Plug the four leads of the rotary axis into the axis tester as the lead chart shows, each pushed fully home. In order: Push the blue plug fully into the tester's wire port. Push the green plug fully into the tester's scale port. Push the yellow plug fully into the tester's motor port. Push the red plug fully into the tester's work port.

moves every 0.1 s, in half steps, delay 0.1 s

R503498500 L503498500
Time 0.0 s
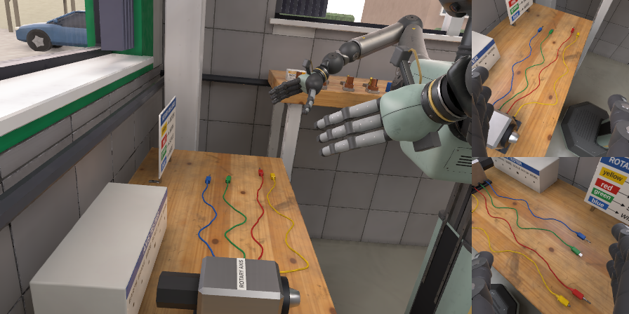C521 R553559537434558452435488575126t500425645i523574647m500574647r477574647e667489598 L559539387474557578594497534126t500576645i523426647m500426647r477426647e652525323

B501499494
B505495480
B509491462
B512488447
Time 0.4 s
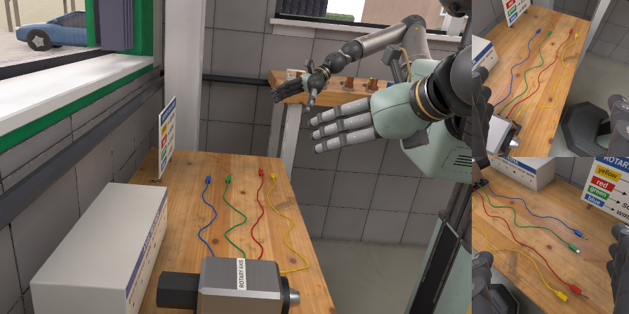C521 R557558544431558456440488579126t500425645i523574647m500574647r477574647e673489600 L553539394479556580596497528126t500576645i523426647m500426647r477426647e642525326

B513487442
B513487445
B510489454
B506493470
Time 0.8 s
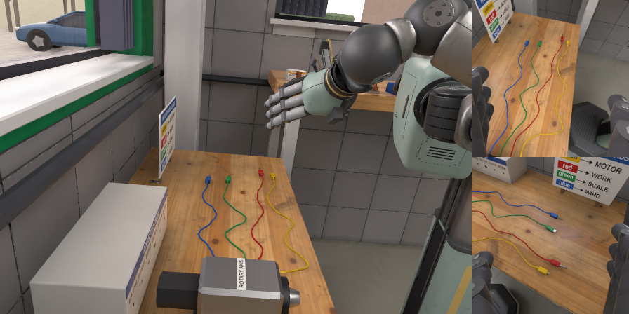C521 R565559568425558468453489588126t500425645i523574647m500574647r477574647e691489602 L537539420492557582599496512126t500576645i523426647m500426647r477426647e615525337

L508498494
R505496494
hold
hold
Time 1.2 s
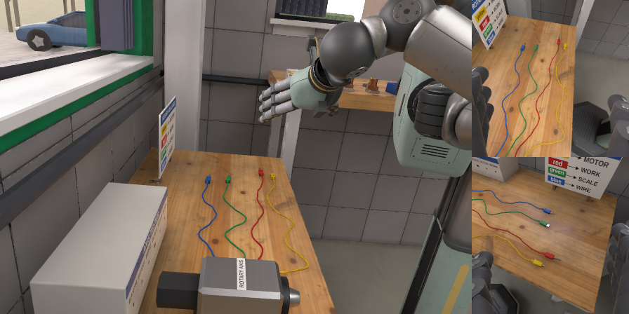C521 R568558569424558469455488589126t500425645i523574647m500574647r477574647e693489602 L537539422493557582599497510126t500576645i523426647m500426647r477426647e612525338

hold
hold
hold
hold
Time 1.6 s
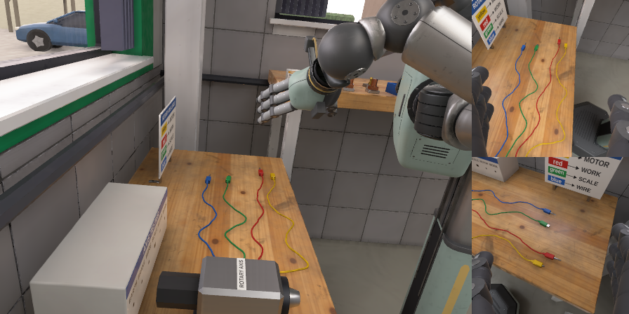C521 R567559570425558469455488589126t500425645i523574647m500574647r477574647e693489602 L537539423494557582599496510126t500576645i523426647m500426647r477426647e612525338

hold
hold
Li500499500r500499500
Li500494497r500494497
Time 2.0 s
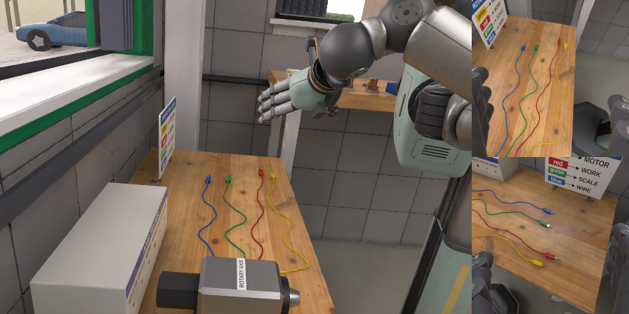C521 R568559569425558469455488589126t500425645i523574647m500574647r477574647e693489602 L537539422494557582599496510126t500576645i523426646m500426647r477426646e612525338

Li500484492r500484492
Li500480488r500480488
Li500482489r500482489
Li500487491r500487491
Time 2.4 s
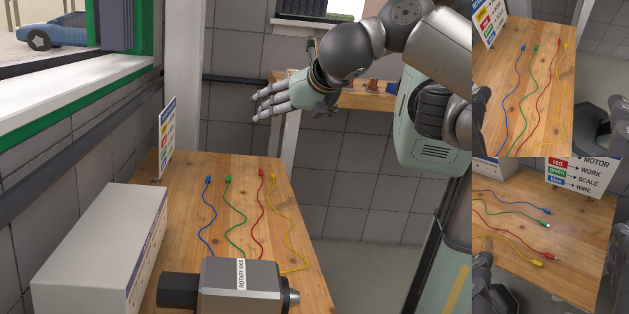C521 R567559570425558469455488589126t500425645i523574647m500574647r477574647e693489602 L537539422494557582599496510126t500576645i523407636m500426647r477407636e612525338

Li500491493r500491493
hold
hold
L499504507498504506500t500497500m500503500
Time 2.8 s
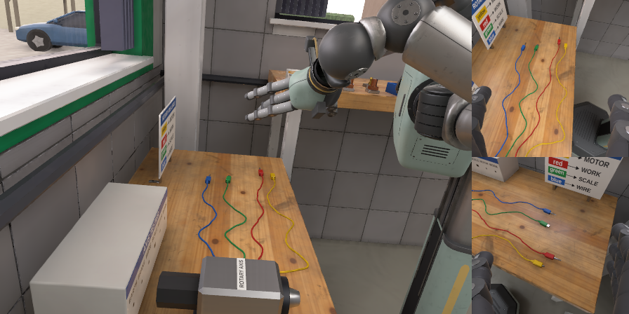C521 R567559569425558469455488589126t500425645i523574647m500574647r477574647e693489602 L537539422494557582599496510126t500576645i523399630m500426647r477399630e612525338

L493510518496510515500t500494500m500506500
L484520534492522528500t500491500m500509500
L477528546489530538500t500490500m500510500
L469536558487538547500t500490500m500510500
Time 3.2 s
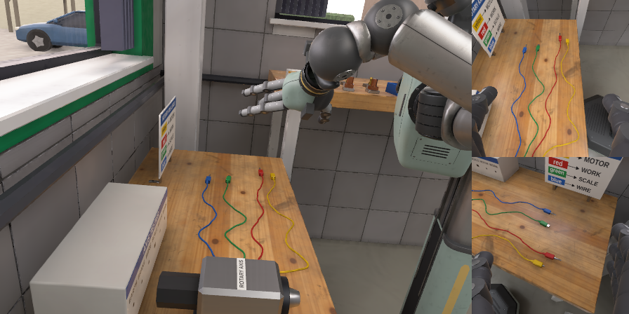C521 R568559569425558469455488589126t500425645i523574647m500574647r477574647e693489602 L533543429495560580599515495113t500567645i523398629m500436647r477398629e604525339

L465542567486544551500t500492500m500510500
L464544571486546554500t500493500m500511500
L464544571486548554500t500494500m500511500
L465544570486550554500t500494499m500511500
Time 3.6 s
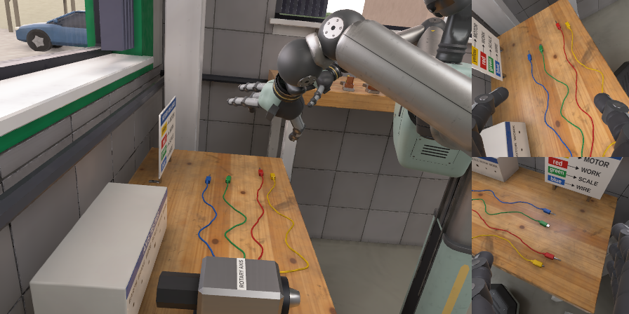C521 R567559570425558469455488589126t500425645i523574647m500574647r477574647e693489602 L525553444497566575578548460092t500558646i523398629m500449647r477398629e584528344

L465542570485550552500t500493499m500511500
L466544571485552552500t500492499m500511500
L465544570486554551500t500492500m500512500
L464544571487554549500t500491500m500512500e417516564
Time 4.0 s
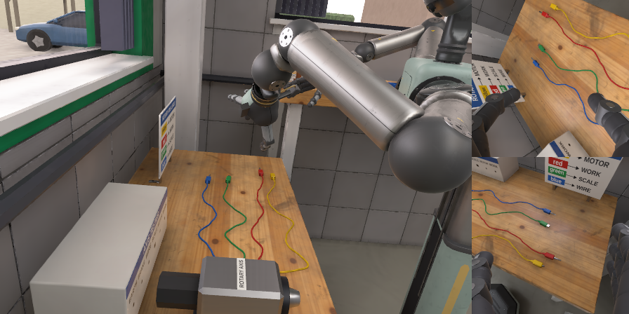C521 R567559569425558469455488589126t500425645i523574647m500574647r477574647e693489602 L517563459499573568534565432071t500550645i523398629m500462647r477398629e563535356

L464542571488556548500t500491500m500512500
L465542570488556545500t500491500m500506500e431500570
L466544568488556545500t500491500m500505500e436494569
L465542570488558545500t500490500m500504500e444484573
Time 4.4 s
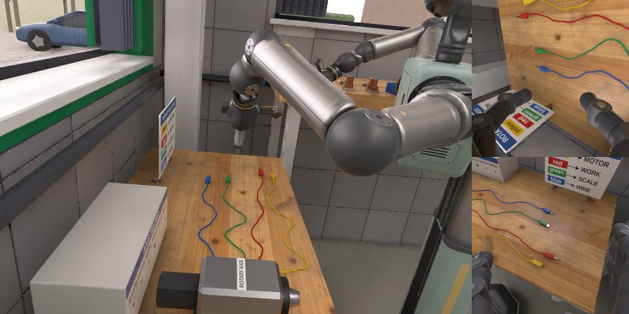C521 R567559570425558469455488589126t500425645i523574647m500574647r477574647e693489601 L509573474502578562480561423051t500541645i523398629m500472647r477398629e548535371

L465544570490560543500t500489500e444486576
L463542568491560542500t500488500e449492580
L463544568491560539500t500490498i500502502m500517495r500502502e455494588
L465544570491562539500t500499500i500499500m500501500r500499500e460488591
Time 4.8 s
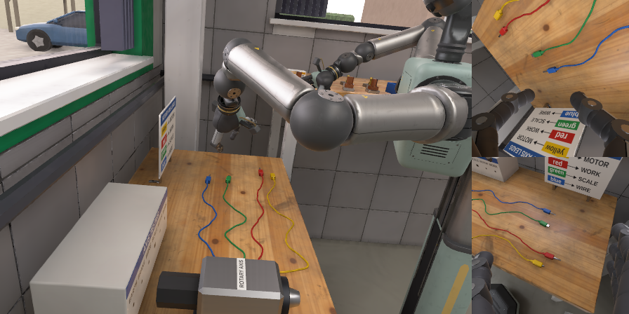C521 R568559570425558469455488589126t500425645i523574647m500574647r477574647e693489601 L501584490504584555432542440033t500529645i523398630m500478646r477398630e537533388

L465544570491564539500t500499500e463488594
L465544570492564538500t500499501
L465546570492564535500t500498500
L466552571491562532500
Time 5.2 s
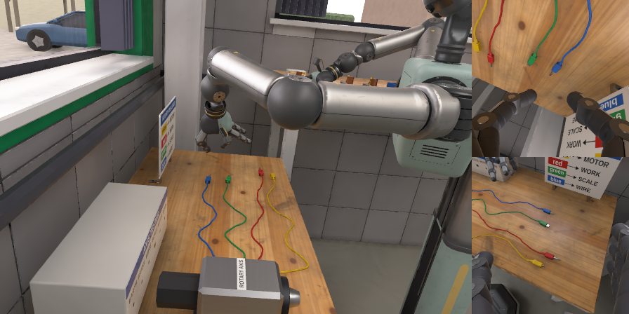C521 R568559570425558469455488589126t500425645i523574647m500574647r477574647e694489601 L493594505506588547404518479033t500527645i523398630m500476647r477398630e531530410

L469560568494558529500
L479570559496544523500
L490576549497528516500
L499574536499512507500
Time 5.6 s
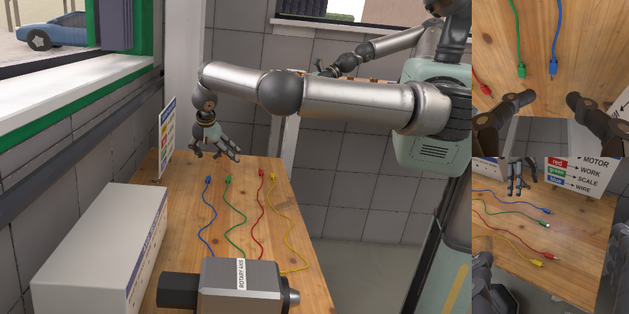C521 R567559570425558469455488589126t500425645i523574647m500574647r477574647e694489601 L487609519506591542401501512033t500527645i523399630m500476647r477399630e529532430

L504570527500504503500
L503554515
L502532510
L502512504
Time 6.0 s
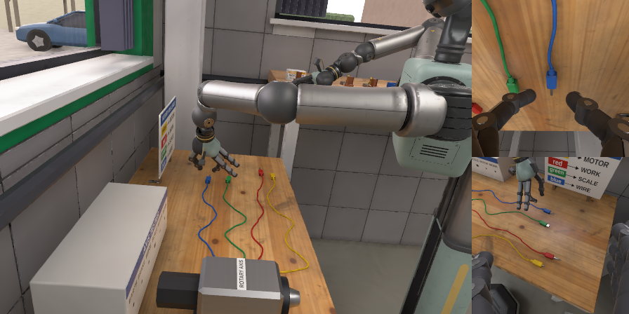C521 R568559570425558469455488589126t500425645i523574647m500574647r477574647e694489601 L488621523506591542401500514033t500527645i523399630m500476647r477399630e530538437

hold
hold
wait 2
L503498497
L504496495
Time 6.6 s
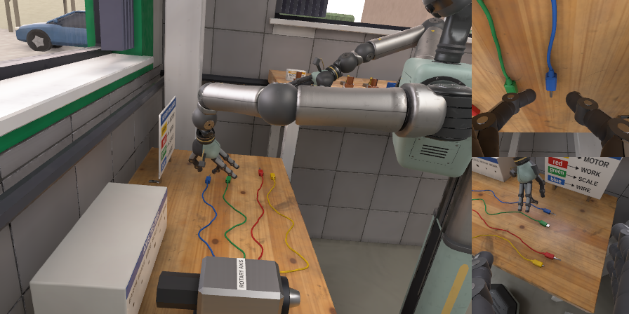C521 R568559570425558469455488589126t500425645i523574647m500574647r477574647e694489601 L488621524506591542401500514033t500527645i523399630m500476647r477399630e530539437

hold
hold
hold
L502506501
L502514507
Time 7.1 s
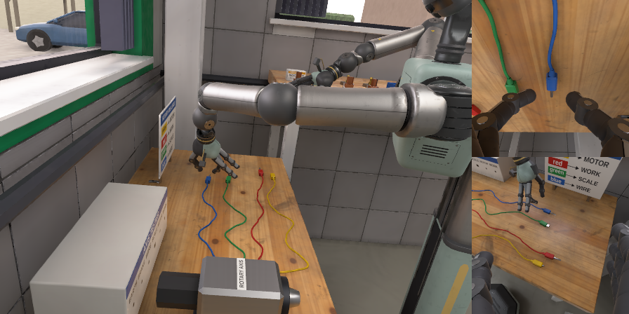C521 R568559570425558469455488589126t500425645i523574647m500574647r477574647e694489601 L488621523506591542401500514033t500527645i523399630m500476647r477399630e530539437

L503530518
L502542525
L504546527
L502542523
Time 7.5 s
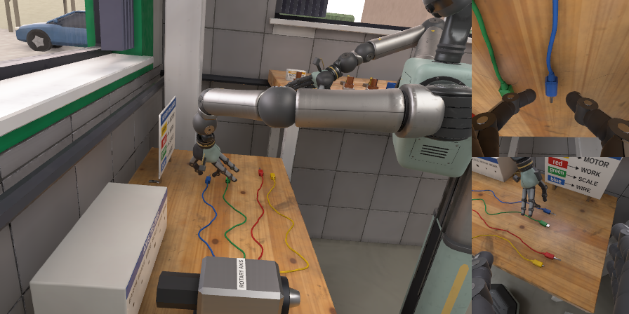C521 R568559570425558469455488589126t500425645i523574647m500574647r477574647e694489601 L488629528507591542401501514033t500527645i523399630m500476647r477399630e532544445

L504530514
L505518507
hold
L503500497
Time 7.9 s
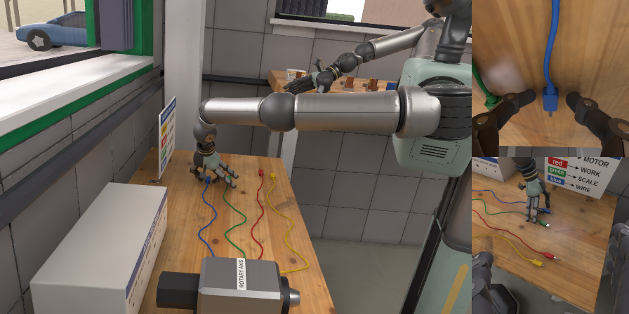C521 R568559570425558469455488589126t500425645i523574647m500574647r477574647e694489601 L488635532506591542401500514033t500527645i523399630m500476647r477399630e534546449

Lm500499500
hold
Lt500499500m500502500
Lt500495500m500506500
Lt500492500m500509500
Lt500489500m500511500
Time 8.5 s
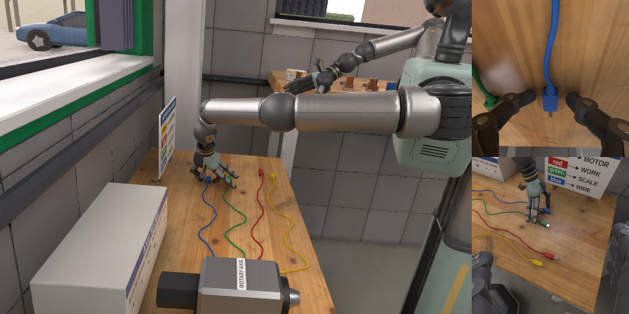C521 R568559570425558469455488589126t500425645i523574647m500574647r477574647e694489601 L488635532506591542401500514028t500525645i523399630m500479647r477399630e534546449

Lt500489500m500505500
L503500497t500495500m500505500
Lt500493497i500499499m500512495r500499499
Lt500478489i500502501m500536479r500502501
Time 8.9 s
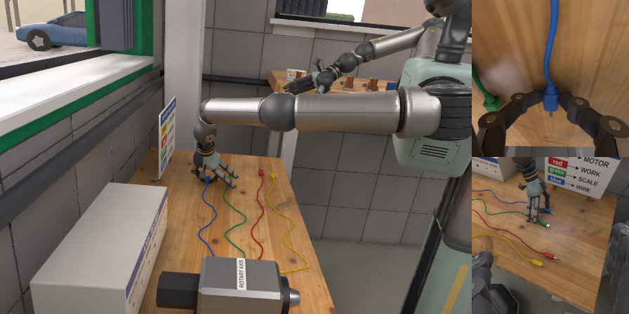C521 R568559570425558469455488589126t500425645i523574647m500574647r477574647e694489601 L488635532506591542401500514015t500518645i523399630m500485647r477399630e534546449

Lt500465477i500505504m500550458r500505504
Lt500462474i500507505m500552453r500507505
L503498497t500461473i500505504m500553451r500505504
L502488494t500466479i500504503m500550459r500504503
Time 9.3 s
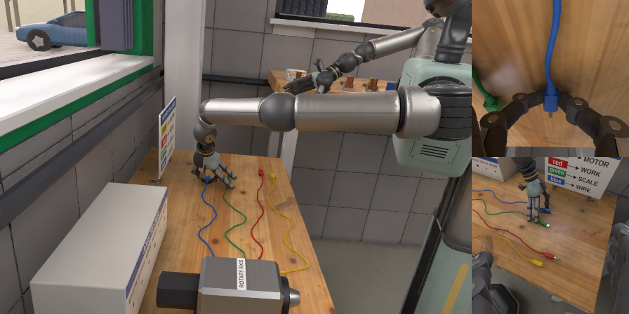C521 R568559570425558469455488589126t500425645i523574647m500574647r477574647e694489601 L488635532506591542401500514010t500515643i523408638m500487646r477408638e534546449

L502474488t500471484i500504503m500545467r500504502
L501454477502498501500t500476488m500539475r500503502
L500436466502496501500t500482492m500532482r500502501
L502430444500488500500m500531483r500503502
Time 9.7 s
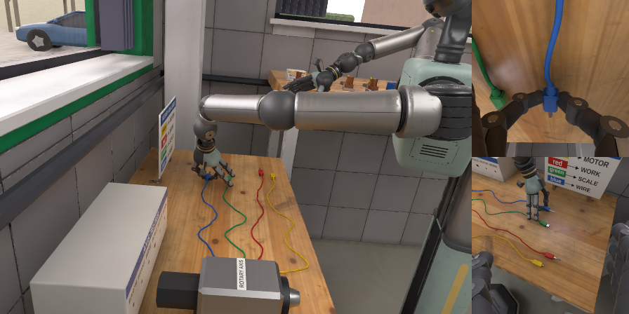C521 R568559570425558469455488589126t500425645i523574647m500574647r477574647e694489601 L488630530506591542401500514011t500515644i523411640m500487646r477412641e532544444

L503436424500480500500r500502501
L504454409501472498500t500479490i500499499m500534480
L503474403501466498500
L504488402500464497500t500481492i500499499m500531483r500501501
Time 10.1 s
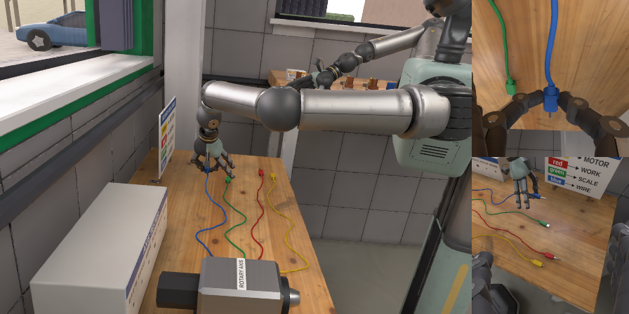C521 R568559570425558469455488589126t500425645i523574647m500574647r477574647e694489601 L488617512498591542400500496011t500516644i523413641m500487646r477415642e530540417

L505496405501464498500i500503501r500502501
L505498407500464500500i500504502r500501500
L505496407500464500500t500481491i500505503r500498499
L504496409501464498500i500505503r500501500
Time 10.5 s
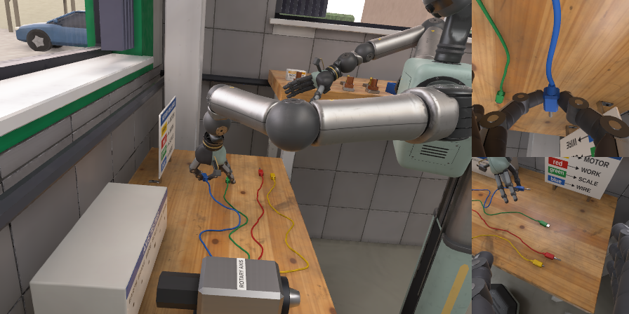C521 R568559570425558469455488589126t500425645i523574647m500574647r477574647e694489601 L488616492487591540405500469011t500516644i523415642m500487646r477416643e535541396

L503498406500464497500
L505498407498464499500i500502501r500500499
L506498409500464500500r500502501
L505496407500464500500r500504502e537492437
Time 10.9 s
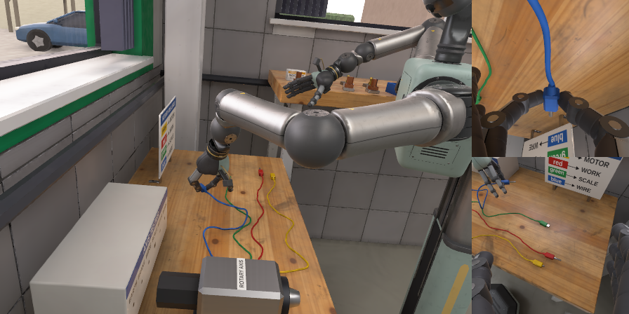C521 R568559570425558469455488589126t500425645i523574647m500574647r477574647e694489601 L489615472477591535417500444011t500516644i523419644m500487646r477416642e542542380

L503496406500464500500e538490443
L504496409500464500500e537492450
L504498409500464500500r500502501e540494450
L504496409500464500500e541490451
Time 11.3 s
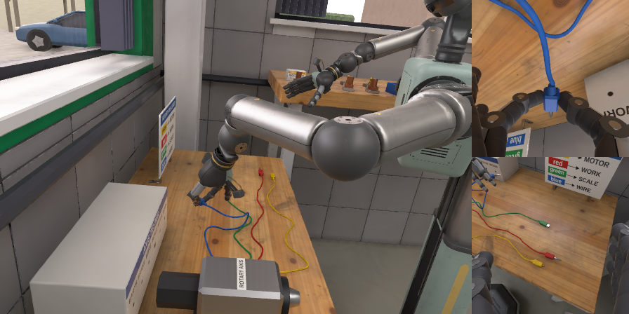C521 R568559570425558469455488589126t500425645i523574647m500574647r477574647e693489601 L489615452468591528435501424011t500516644i523419644m500487646r477421645e551540368

L504498409500464500500
L504498409500464500500
L504500412498464499500
L501504412498464499500
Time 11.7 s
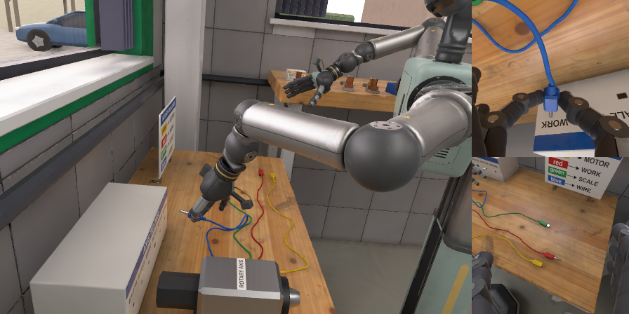C521 R568559569425558469455488589126t500425645i523574647m500574647r477574647e693489601 L489615432462591518458501409011t500516644i523419644m500487646r477421645e560538358

L499510418500464500500
L495522422500464500500
L491532430500468500500
L492532441500478500500
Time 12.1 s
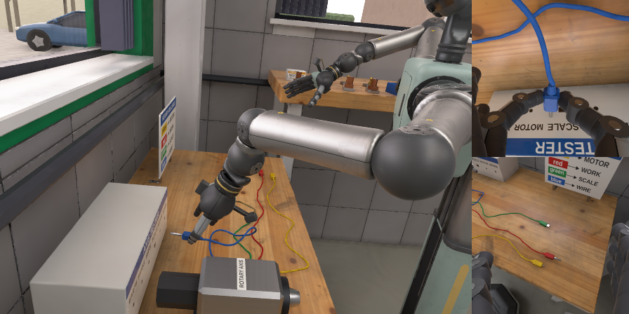C521 R568559569425558469455488589126t500425645i523574647m500574647r477574647e693489602 L488618414459591507484501401011t500516644i523419644m500487646r477421645e566538354

L493526450499486502500
L497516463
L498508475
L501502490500500500500
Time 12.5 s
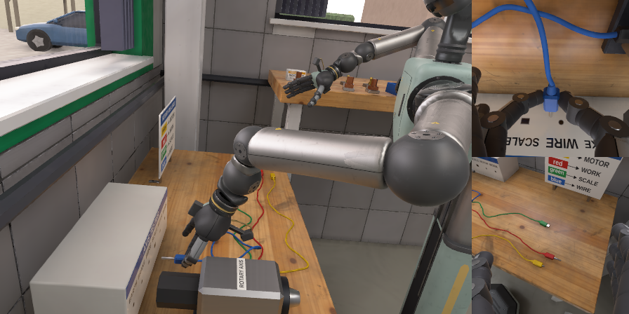C521 R567559569425558469455488589126t500425645i523574647m500574647r477574647e693489602 L486624404458591503493500400011t500516644i523419644m500487646r477421645e569538352

L503500497
hold
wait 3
L503498503
hold
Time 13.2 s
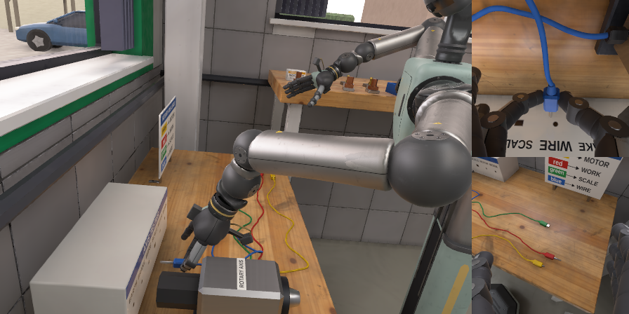C521 R567559569425558469455488589126t500425645i523574647m500574647r477574647e693489602 L486624403458591503493500400011t500516644i523419644m500487646r477421645e569538352

hold
hold
L495496496502500501500
L486496491503498503500
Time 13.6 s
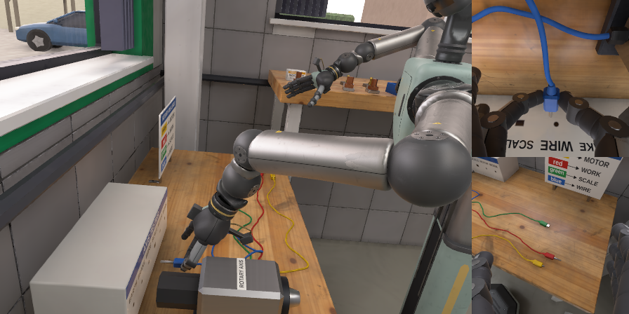C521 R567559569425558469455488589126t500425645i523574647m500574647r477574647e693489602 L486624404458591503493500400011t500516644i523419644m500487646r477421645e569538352

L483496489503498503500
L482496490
L484496494502500501500
L487496500
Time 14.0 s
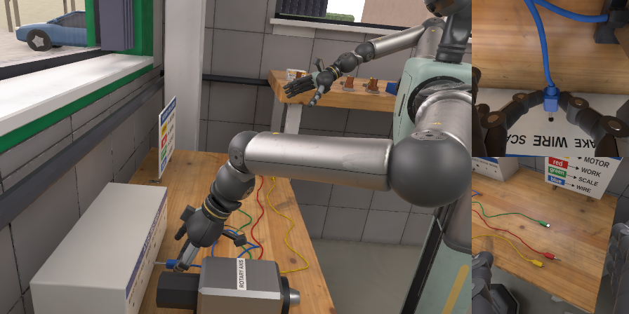C521 R567559569425558469455488589126t500425645i523574647m500574647r477574647e693489602 L482624401457590505494502400011t500516644i523419644m500487646r477421645e568538352

L489496501
L489496501
L484498500
L482498500
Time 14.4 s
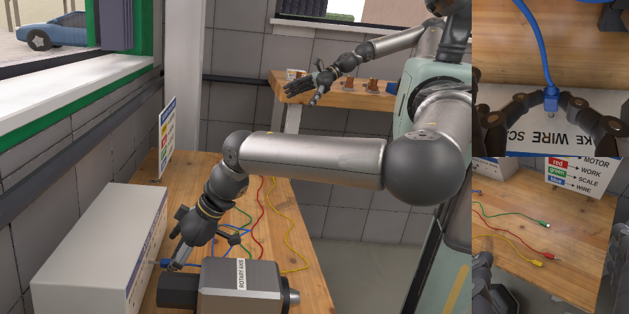C521 R568559569425558469455488589126t500425645i523574647m500574647r477574647e693489602 L478623402457590505494502400011t500516644i523419644m500487646r477421645e566539354

L480498502
L476496501t500479490m500534480
L470496501t500475487m500539475
L472498500t500471484m500544469
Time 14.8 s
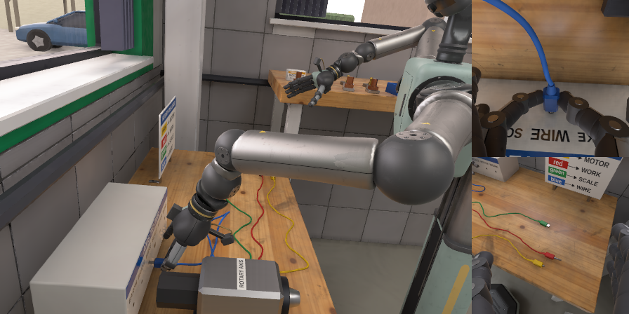C521 R568559569424558469455488589126t500425645i523574647m500574647r477574647e693489602 L475624401458591505494502400011t500516644i523419644m500487646r477421645e564540356

L467496501t500467480m500547463
L463496500t500465477m500551457
Lt500462473m500554450
hold
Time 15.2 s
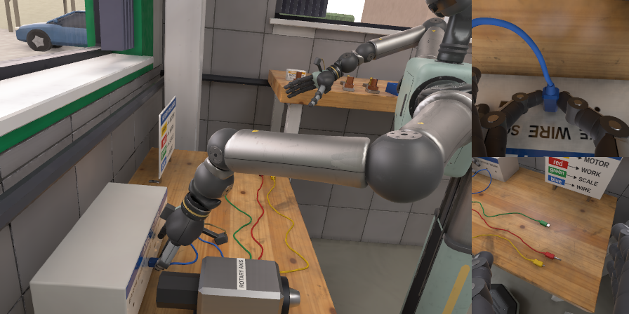C521 R568559570424558469455488589126t500425645i523574647m500574647r477574647e693489602 L472624401458591505494502400010t500515643i523419644m500487646r477421645e562540357

hold
Lt500463474
hold
hold
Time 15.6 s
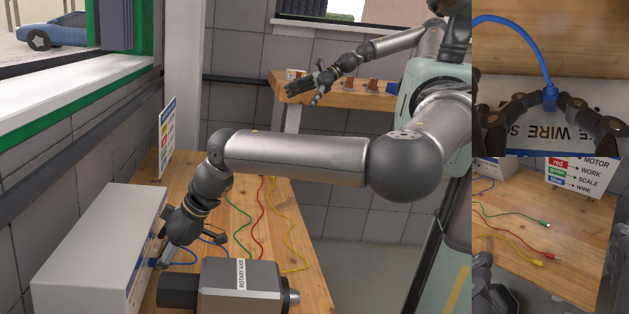C521 R568559570424558469455488589126t500425645i523574647m500574647r477574647e693489602 L472624401458591505494502400010t500514643i523419644m500487646r477421645e562540357

hold
L487498502
L495498503
L500498503
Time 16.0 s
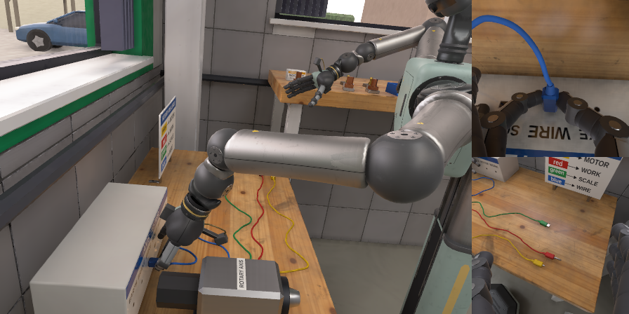C521 R568559570424558469455488589126t500425645i523574647m500574647r477574647e693489602 L473624401457590505494502400010t500515643i523419644m500487646r477421645e562540357

L505498504
L506498502
hold
hold
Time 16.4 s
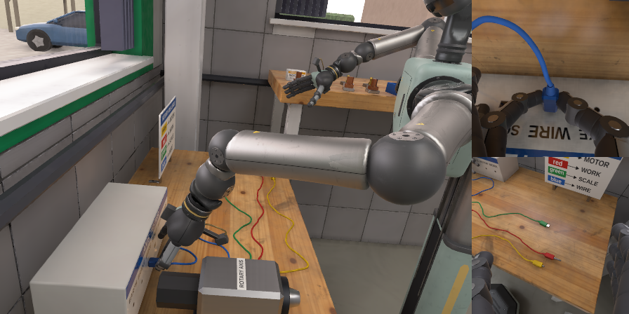C521 R567559569425558469455488589126t500425645i523574647m500574647r477574647e693489602 L473624401457590505494502400010t500515643i523419644m500487646r477421645e563540356

L502498504t500479490m500534481
L500496503t500499500m500501500
L500496503t500501500m500500501
Lm500500499
L502494501t500500499m500500499
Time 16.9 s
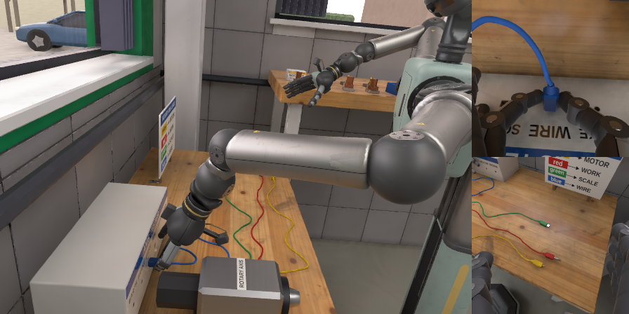C521 R568559569425558469455488589126t500425645i523574647m500574647r477574647e693489602 L473623402457590505494502400015t500518644i523419644m500485647r477421645e563540356

L502490501m500500499
L504482501t500503500i500499499m500496500r500498499
L510472501t500507500i500489493m500492500r500488493
L519454508500504500500t500508501i500486492m500493500r500483490
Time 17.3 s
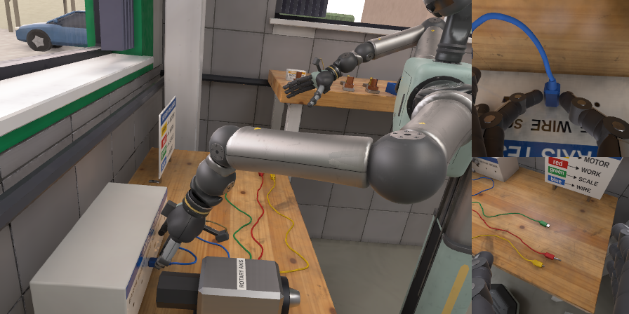C521 R567559569425558469455488589126t500425645i523574647m500574647r477574647e693489602 L473621402457590505494502400019t500520644i523419644m500483646r477421645e563540356

L525442523500508500500t500505501i500487491m500496500r500482488
L533448551500518500500t500501501i500488491r500487491e498482499
L536464578500530500500i500491493r500492494
L535484592498536499500r500495496
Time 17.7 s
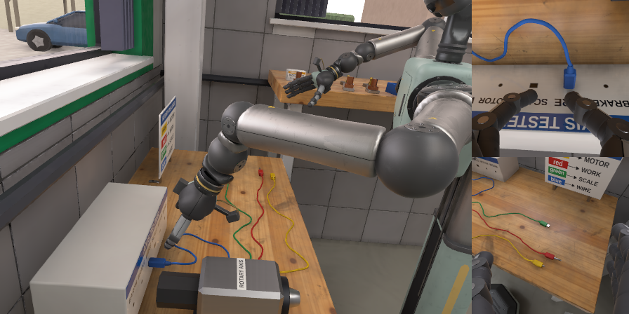C521 R568559569425558469455488589126t500425645i523574647m500574647r477574647e693489601 L480610412457590511480502402029t500525645i523400632m500478646r477400631e564536355

L532494595498538499500
L531496594500538500500i500499499
L532496592500536500500
L534498594500536500500
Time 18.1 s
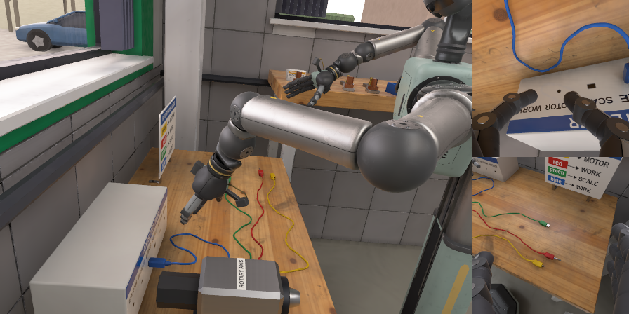C521 R567559570425558469455488589126t500425645i523574647m500574647r477574647e693489602 L486609433462590521454502411029t500524645i523398630m500478646r477398630e559537360

L532498595500536500500
L529500595499536502500i500498498e461504540
L528500597499538502500e459502546
L527502596500538500500e459504549
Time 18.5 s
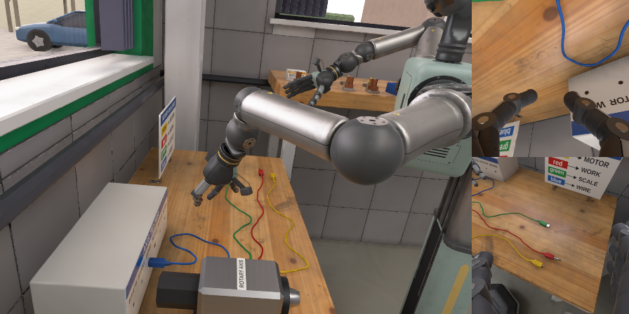C521 R567559570425558469455488589126t500425645i523574647m500574647r477574647e693488602 L493609454469590530431501427029t500524645i523399631m500478646r477398630e551538368

L527502596500538500500e459506552
L524504593500536500500e458506559
L524506596500536500500
L521508596500536500500
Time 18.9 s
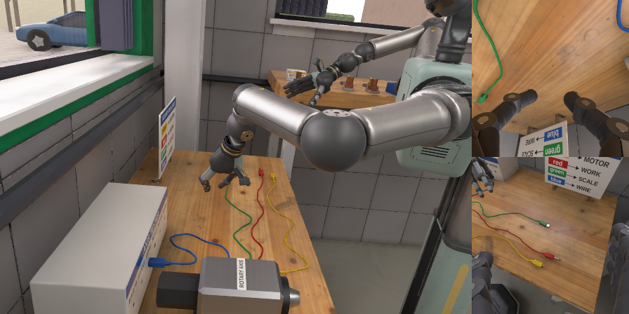C521 R568559570425558469455488589126t500425645i523574647m500574647r477574647e693489601 L498611475479590537414501449029t500524645i523399631m500478646r477398630e542539380

L520510595500536500500
L518512596500538500500
L517514595499538502500
L515518597500536503500
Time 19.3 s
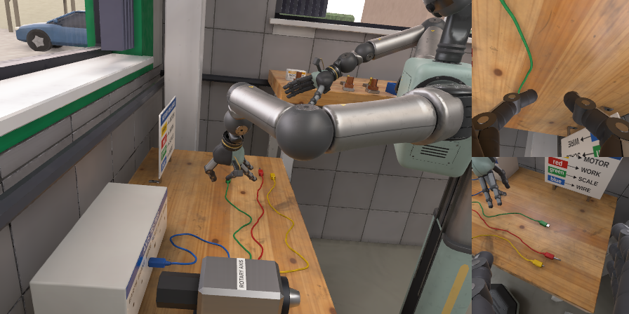C521 R567559570425558469455488589126t500425645i523574647m500574647r477574647e693489601 L502614496490591541403500475029t500524645i523399631m500478646r477398630e534542397

L514518595502536501500e477502590
L512518594500536500500
L512516594499536502500
L512516586499532502500
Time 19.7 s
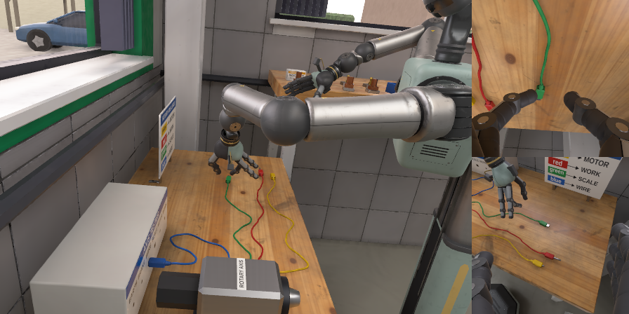C521 R568559570425558469455488589126t500425645i523574647m500574647r477574647e694489601 L505618518501591542400500503029t500524645i523399631m500478646r477398630e530542418

L509514570500526500500
L507508548502518501500
L505504528502512501500
hold
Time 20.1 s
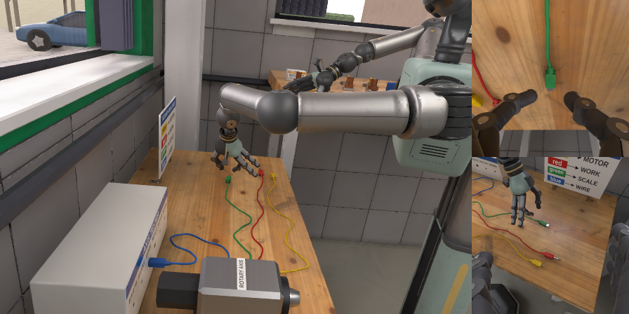C521 R568559570425558469455488589126t500425645i523574647m500574647r477574647e694489601 L506621530508591541402500518029t500524645i523399631m500478646r477398630e530542432

hold
hold
L501498498
hold
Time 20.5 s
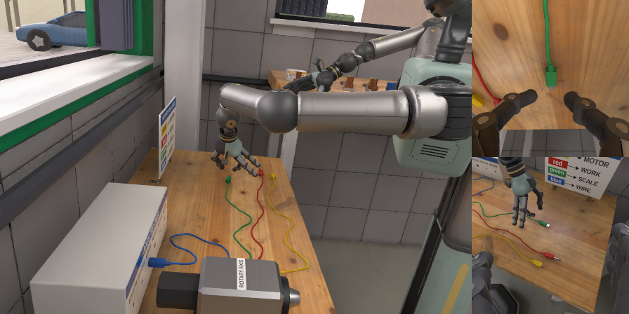C521 R568559570425558469455488589126t500425645i523574647m500574647r477574647e694489601 L506621530508591542402500519029t500524645i523399631m500478646r477398630e530542433

hold
hold
L501498496
hold
hold
